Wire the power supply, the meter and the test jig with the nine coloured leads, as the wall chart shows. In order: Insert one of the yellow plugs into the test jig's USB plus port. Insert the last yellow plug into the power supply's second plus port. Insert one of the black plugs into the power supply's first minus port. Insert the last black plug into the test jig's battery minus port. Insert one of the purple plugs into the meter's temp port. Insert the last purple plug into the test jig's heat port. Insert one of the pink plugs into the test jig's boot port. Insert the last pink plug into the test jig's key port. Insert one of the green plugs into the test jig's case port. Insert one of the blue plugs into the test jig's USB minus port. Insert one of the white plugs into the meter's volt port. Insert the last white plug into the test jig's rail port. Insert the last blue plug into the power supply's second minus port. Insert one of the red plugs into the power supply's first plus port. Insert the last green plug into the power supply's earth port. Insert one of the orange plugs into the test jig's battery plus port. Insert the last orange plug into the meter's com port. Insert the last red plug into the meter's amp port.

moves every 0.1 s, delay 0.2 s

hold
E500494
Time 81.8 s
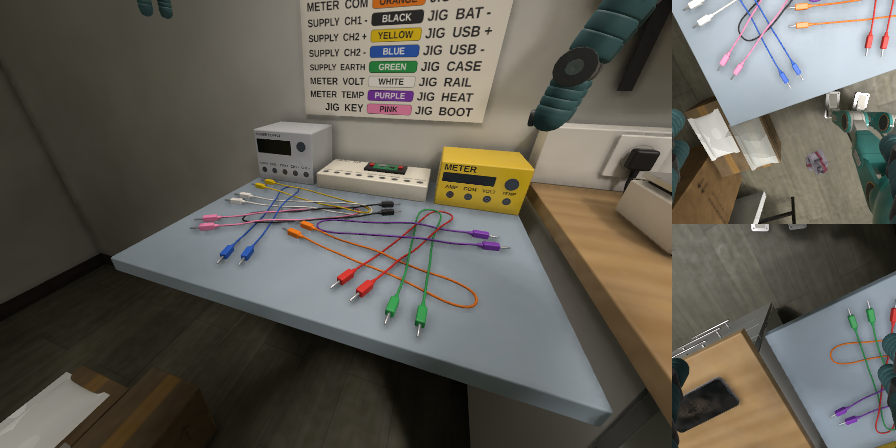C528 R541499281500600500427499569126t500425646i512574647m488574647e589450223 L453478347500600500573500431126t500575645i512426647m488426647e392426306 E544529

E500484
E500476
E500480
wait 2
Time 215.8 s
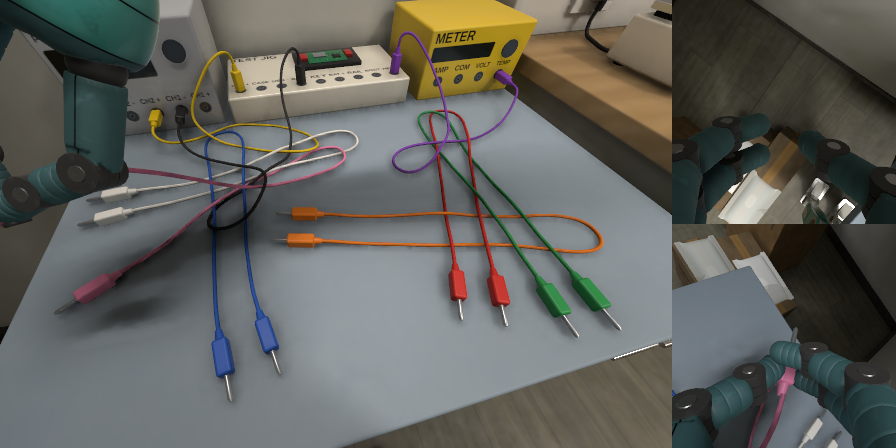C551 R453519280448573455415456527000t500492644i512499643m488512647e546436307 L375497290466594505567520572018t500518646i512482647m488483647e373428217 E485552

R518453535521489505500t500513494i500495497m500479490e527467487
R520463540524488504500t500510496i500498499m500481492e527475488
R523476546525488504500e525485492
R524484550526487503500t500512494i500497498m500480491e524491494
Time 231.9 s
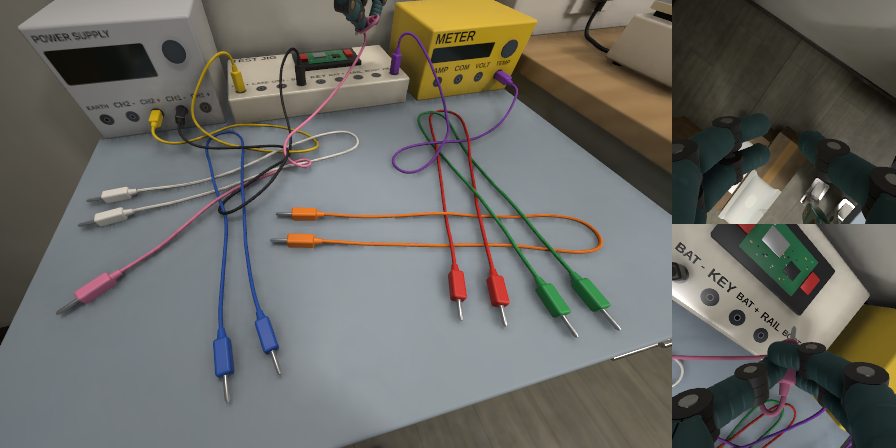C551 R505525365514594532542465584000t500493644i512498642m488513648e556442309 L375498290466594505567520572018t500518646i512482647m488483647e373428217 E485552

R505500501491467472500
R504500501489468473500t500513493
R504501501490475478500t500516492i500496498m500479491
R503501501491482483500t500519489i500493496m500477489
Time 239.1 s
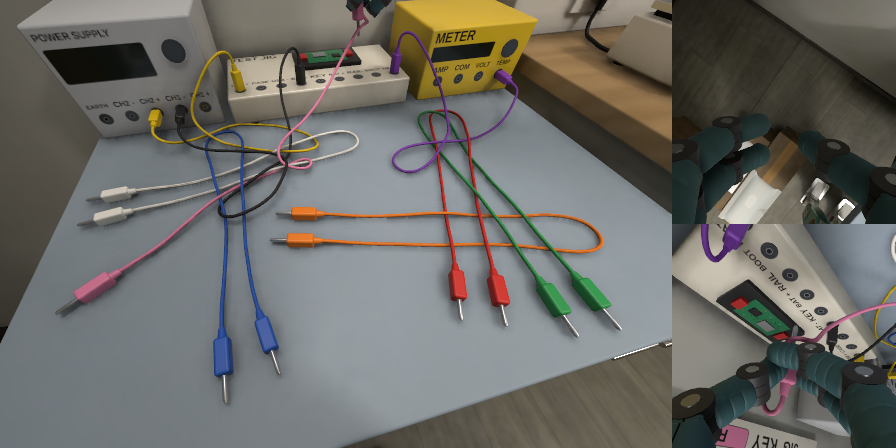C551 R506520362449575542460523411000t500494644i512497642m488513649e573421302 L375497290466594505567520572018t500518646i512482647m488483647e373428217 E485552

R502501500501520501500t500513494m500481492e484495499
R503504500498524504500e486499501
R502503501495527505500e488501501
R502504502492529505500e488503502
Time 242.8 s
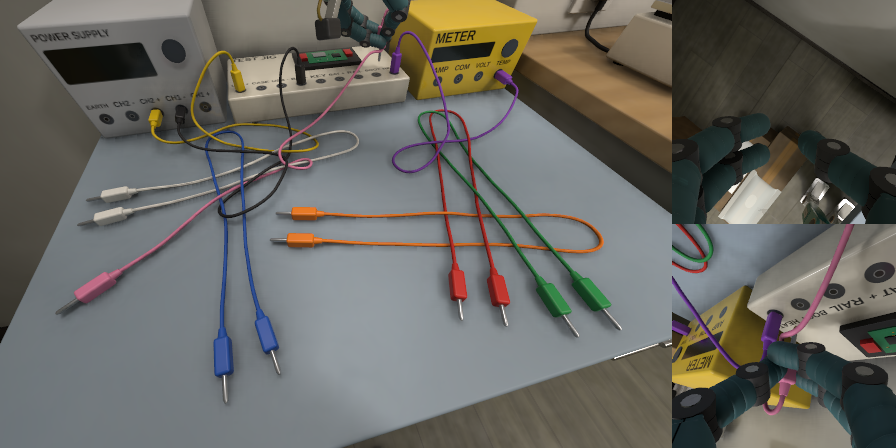C551 R512531366546572553413522545000t500494645i512498643m488513649e538444307 L375497290466594505567520572018t500518646i512482647m488483647e373428217 E485552

R499505499
R500504500
R500505501
R500505501
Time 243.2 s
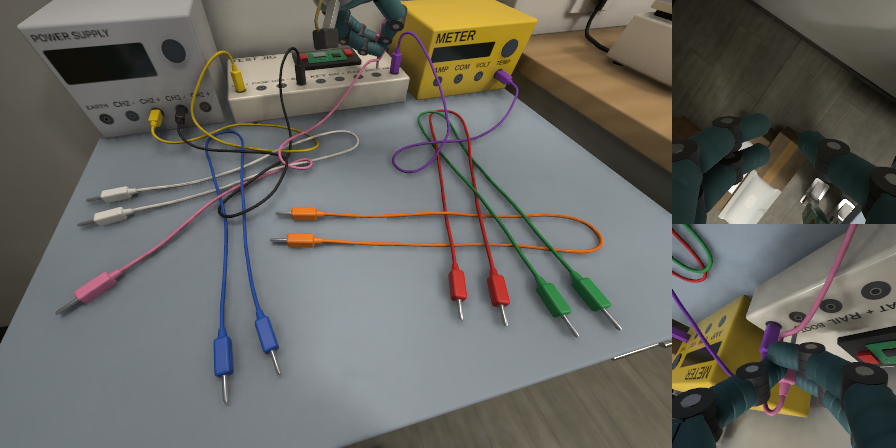C551 R511533365546572552413523545000t500494645i512498643m488513649e537445307 L375498290466594505567520572018t500518646i512482647m488483647e373428217 E485552

R500505500e496502499
R500505499
R500504500
R500506500
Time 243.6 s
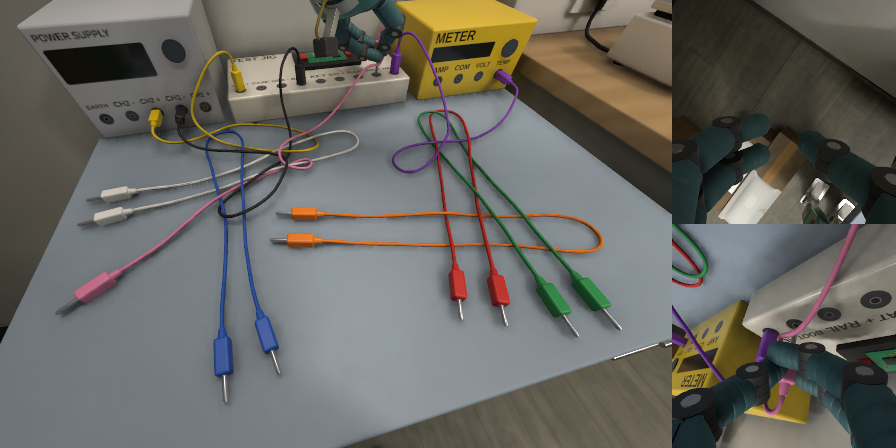C551 R511535365546572552413523545000t500494645i512498643m488513649e536447307 L375497290466594505567520572018t500518646i512482647m488483647e373428217 E485552

R500505500
Rt500515492i500496498m500479491
Rt500518490i500493497m500477490
Rt500521487i500491495m500474487
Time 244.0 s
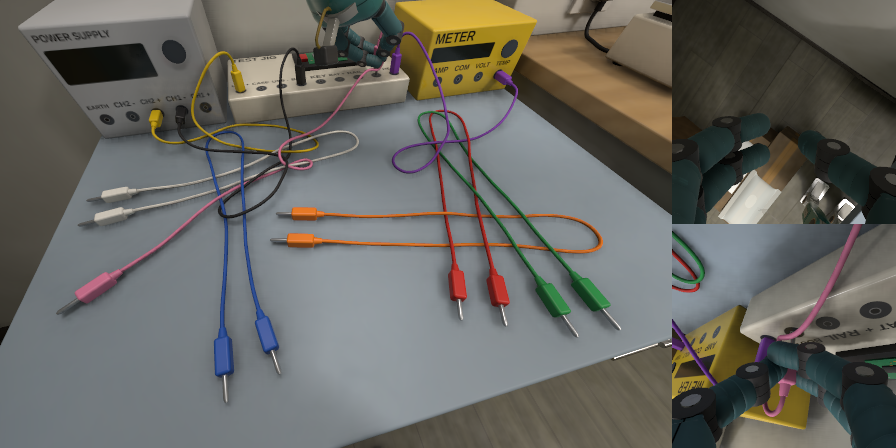C551 R511537365546572552413523545000t500494645i512498643m488513649e536448307 L375498290466594505567520572018t500518646i512482647m488483647e373428217 E485552

R500500500t500525484i500488493m500471485
Rt500526483i500487492m500469484
hold
Ri500488493
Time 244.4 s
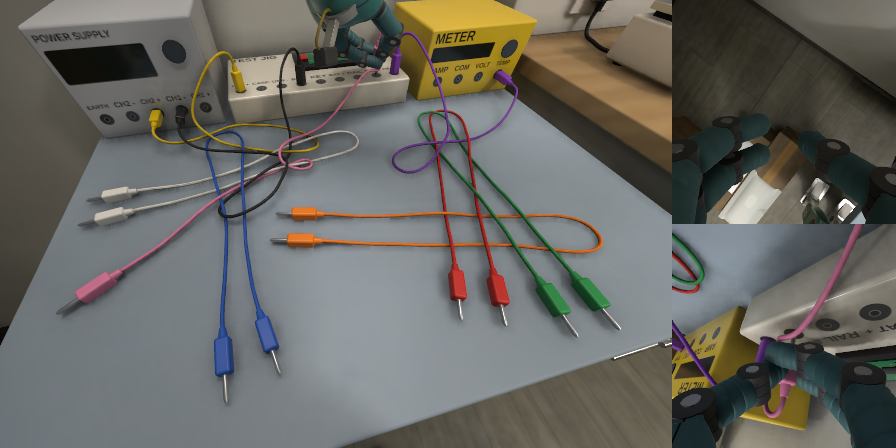C551 R511537365546572552413523545000t500494644i512496642m488513649e536448307 L375498290466594505567520572018t500518646i512482647m488483647e373428217 E485552

L500500500
hold
Rt500524484i500489493m500470484
R501503500t500519489i500493496m500474488
R501507500t500514493i500498499m500479491
R500510500i500497499
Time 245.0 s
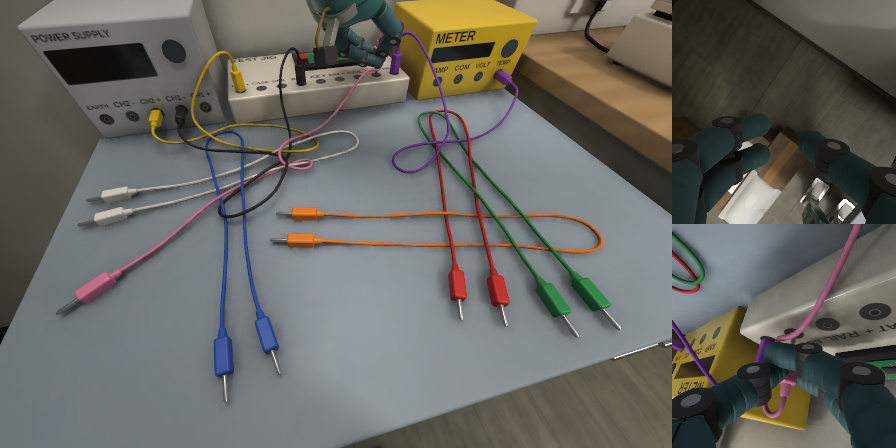C551 R511537365546572552413523545000t500495644i512496642m488513649e536448307 L375498290466594505567520572018t500518646i512482647m488483647e373428217 E485552

R500511500t500518490i500494497m500476489
R500510500t500521487i500491495m500473487
R501511500t500524484i500489493m500471485
R501512500t500527482i500487492m500469484
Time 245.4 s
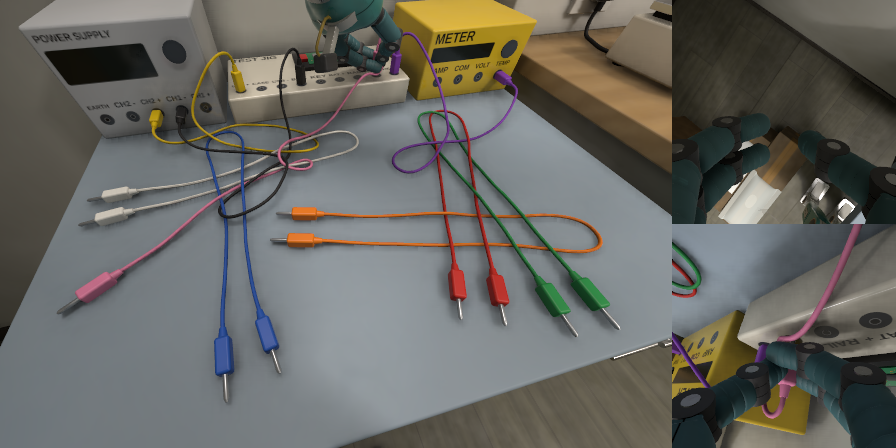C551 R511538365546572553414522545000t500494644i512497642m488513649e535450307 L375498290466594505567520572018t500518646i512482647m488483647e373428217 E485552

R501512499t500528481i500486491m500467482
R500512499
R500512499
R500509500
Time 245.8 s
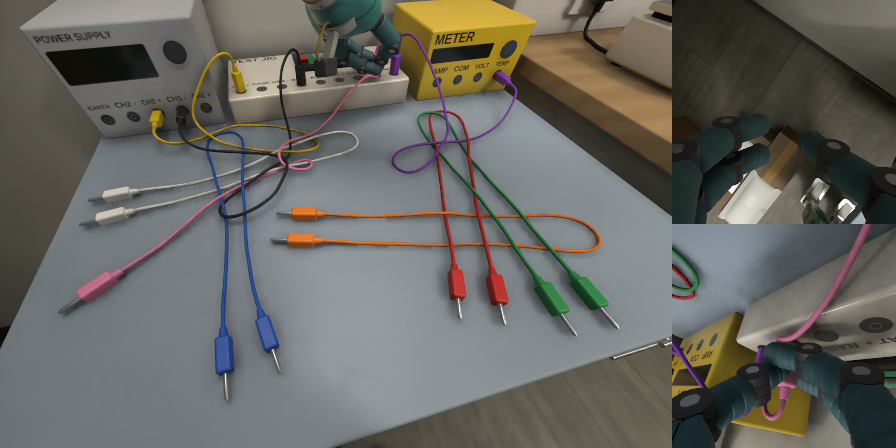C551 R511539365546571553414522545000t500495643i512495641m488513648e535451307 L375498290466594505567520572018t500518646i512482647m488483647e373428217 E485552

hold
hold
hold
R501502499
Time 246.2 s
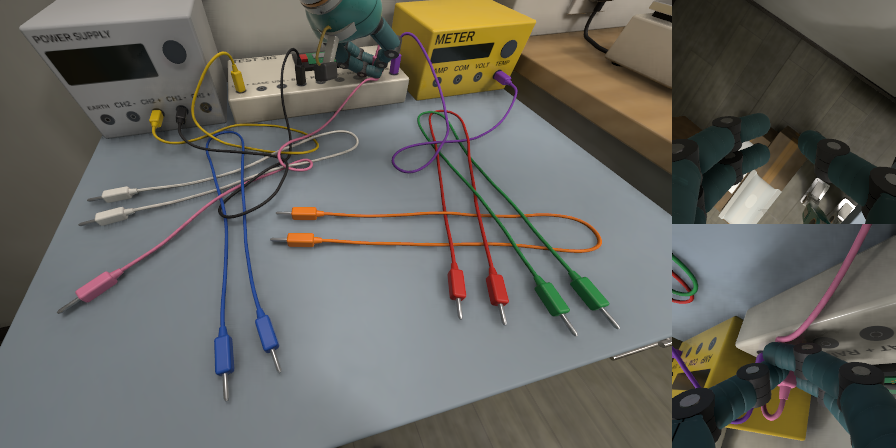C551 R511540365546571553414522545000t500495643i512495641m488513648e535452307 L375498290466594505567520572018t500518646i512482647m488483647e373428217 E485552

R501497499
R500496500
hold
R500497499t500525484i500489493m500469484
Rt500527482i500487492m500467482
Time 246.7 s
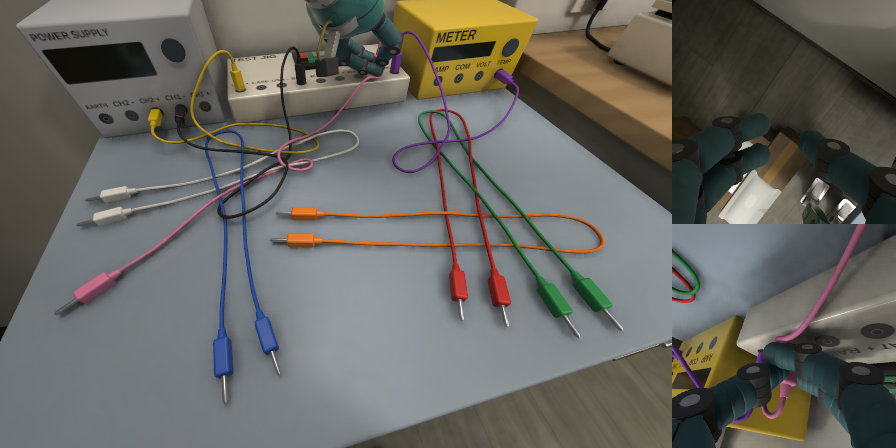C551 R511539365546572552413523545000t500495643i512495641m488513649e536450307 L375498290466594505567520572018t500518646i512482647m488483647e373428217 E485552

hold
R500500499
hold
hold
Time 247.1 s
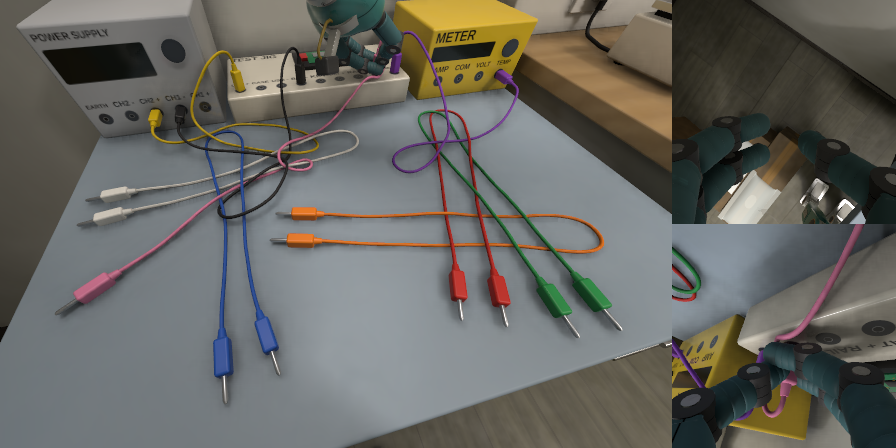C551 R511539365545572552413522545000t500495643i512495641m488514649e536450307 L375497290466594506567520572018t500518646i512482647m488483647e373428216 E485552

hold
R500500500
hold
hold
Rt500526482i500488492
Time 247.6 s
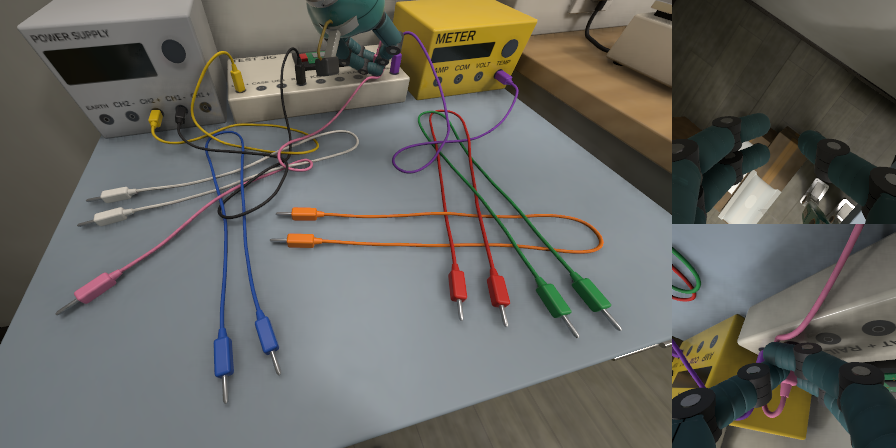C551 R511539365546572552413522545000t500495643i512495641m488514649e536450307 L375497290466594506567520572018t500518646i512482647m488483647e373428216 E485552

Rt500525482i500489492m500468483
Rt500512493i500495497m500484494
Rt500498500i500502500m500500501
Rt500497500i500503500m500501500
Rt500497499i500504500m500503499
Rt500497500i500504501m500503499
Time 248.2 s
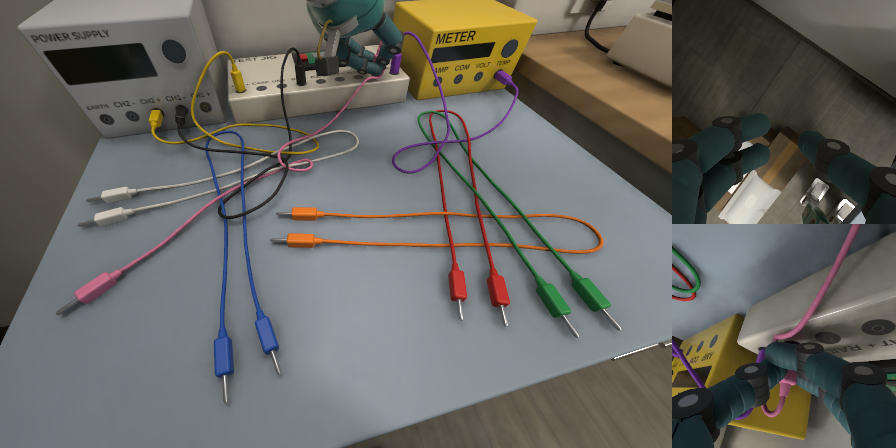C551 R511539365546572552413522545000t500493644i512497641m488515650e536450307 L375498290466594506567520572018t500518646i512482647m488483647e373428217 E485552

Rt500491501i500514503m500506498
Ri500517505m500503498
Rt500493502i500515505m500500499
Ri500509503m500498499
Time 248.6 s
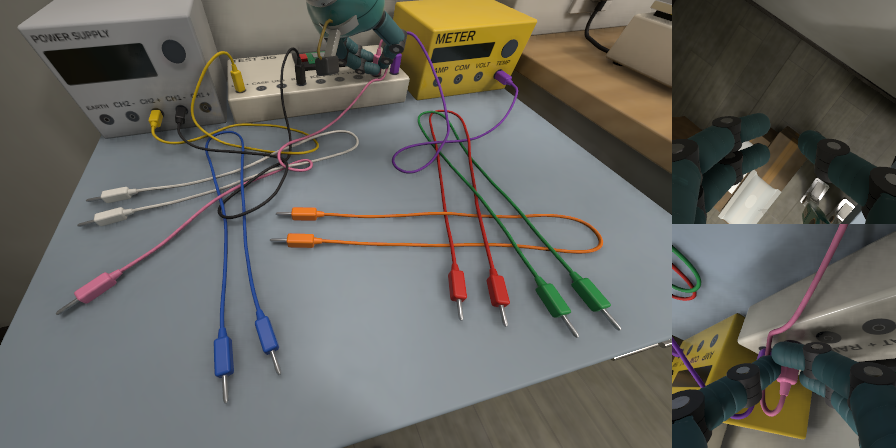C551 R511539365546572552413523545008t500487644i512504642m488519648e536450307 L375498290466594505567520572018t500518646i512482647m488483647e373428217 E485552

Rt500498501i500505501
Ri500505501
hold
Rt500499501i500505502
Ri500506502
R500497500t500499501i500507502
R499491499t500499500
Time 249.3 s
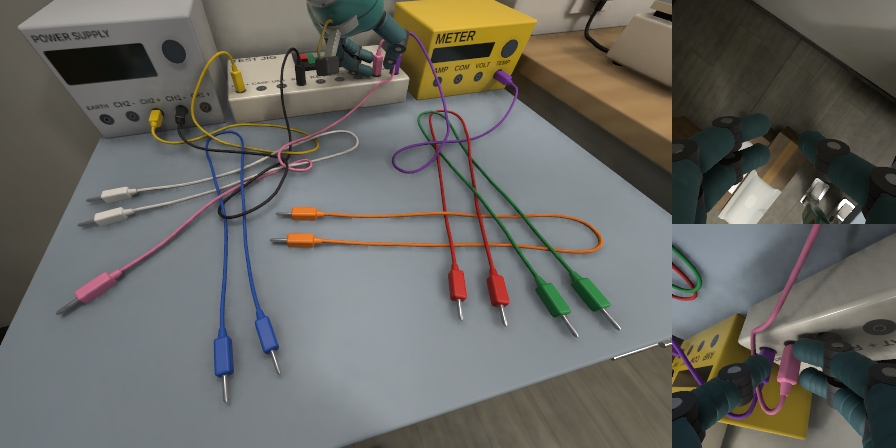C551 R511539365546572552413523545017t500482645i512514645m488518647e536450307 L375498290466594505567520572018t500518646i512482647m488483647e373428217 E485552

R499486500i500505502
R500485500i500499500
R500486500i500497499
R500487500t500501500
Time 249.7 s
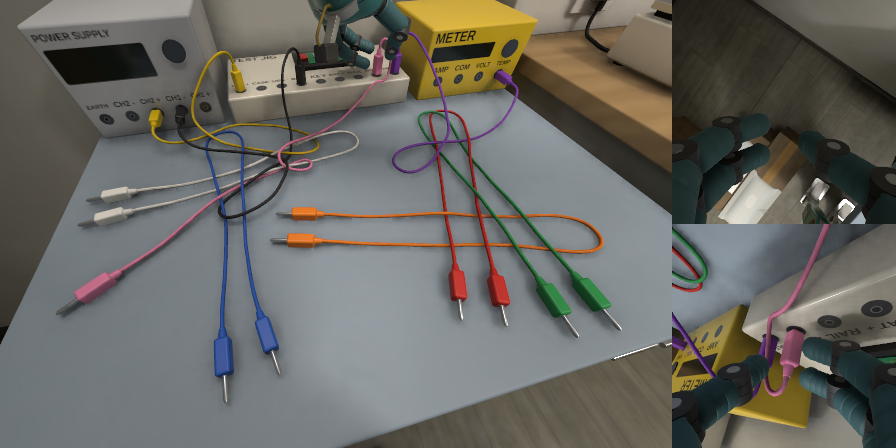C551 R511535365546572552413523545021t500481646i512521648m488518647e537448307 L375498290466594505567520572018t500518646i512482647m488483647e373428217 E485552

R500490501
R500495500
hold
hold
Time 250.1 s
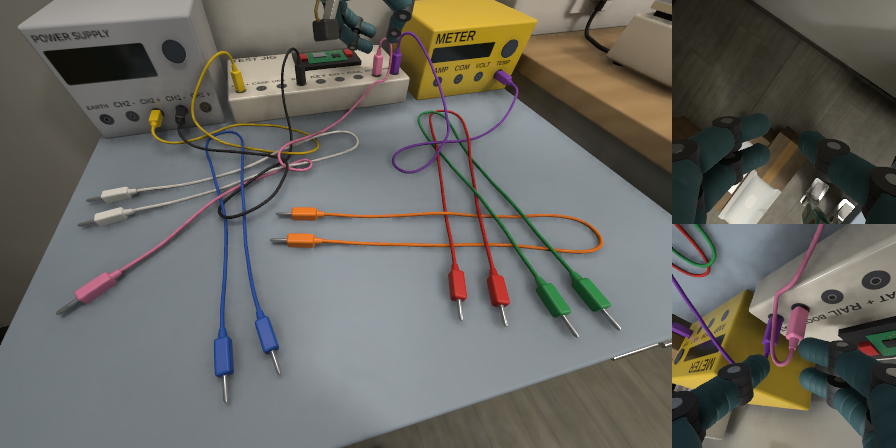C551 R511530365546572552413522545019t500482646i512518646m488518647e538444307 L375498290466594505567520572018t500518646i512482647m488483647e373428217 E485552

R500498500
R500488501
R500476499
R502466491e507471495
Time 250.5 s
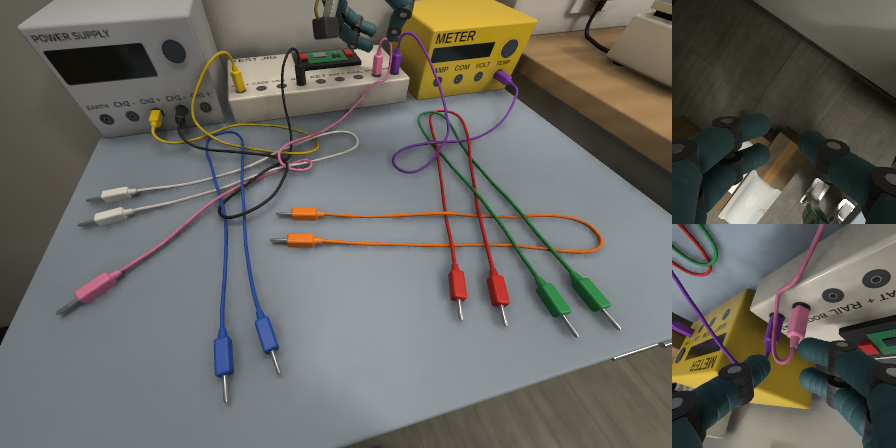C551 R511530364546572552413523545019t500482646i512518646m488518647e538444307 L375498290466594505567520572018t500518646i512482647m488483647e373428217 E485552

R503464481e509465493
R495472471
R485486463
R480491461
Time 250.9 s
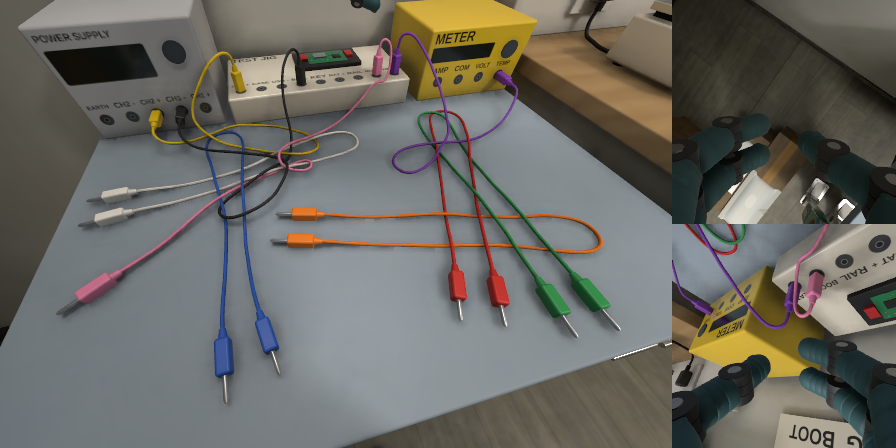C551 R512516359545572553413522544019t500482646i512518646m488518647e541432305 L375498290466594505567520572018t500518646i512482647m488483647e373428217 E485552

R480491461
R480491460e482488490
R480491460e480488488
R479492461
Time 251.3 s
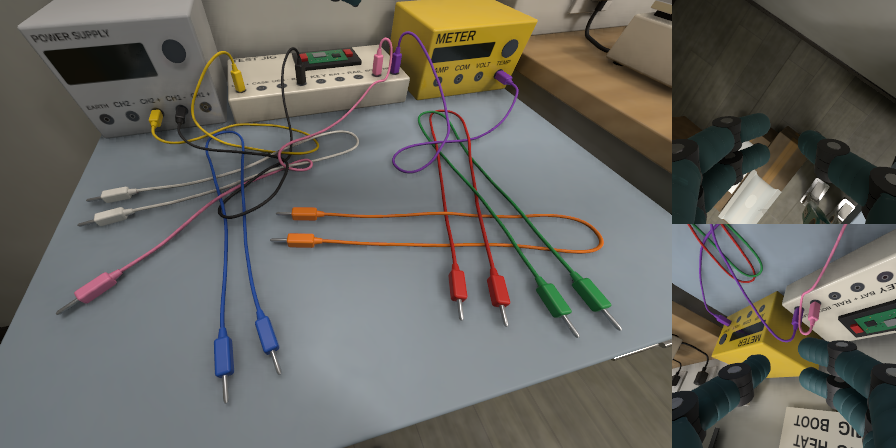C551 R504512342545572552413523544019t500482646i512518646m488518647e538426302 L375498290466594505567520572018t500518646i512482647m488483647e373428217 E485552

R479491462
R480492461
R482492463
R489495477
